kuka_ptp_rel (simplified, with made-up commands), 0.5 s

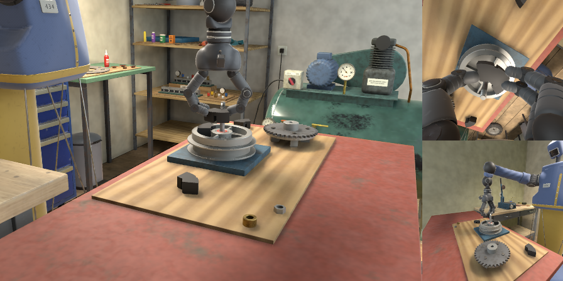R joints 111 40 -120 101 -72 12 -47, 789 -272 137, 1 0 -100, -96 -27 -1, 43, tips 0 -35 159, 15 32 160, -15 29 159. Torso joints 717. Camera 1045 -1259 374, -25 92 -29, 96 27 3

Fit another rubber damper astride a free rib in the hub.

PTP_REL {A1 -1.39, A2 0.29, A3 -0.04, A4 0.38, A5 0.80, A6 -1.43, A7 2.80}
GRIP(28.8)
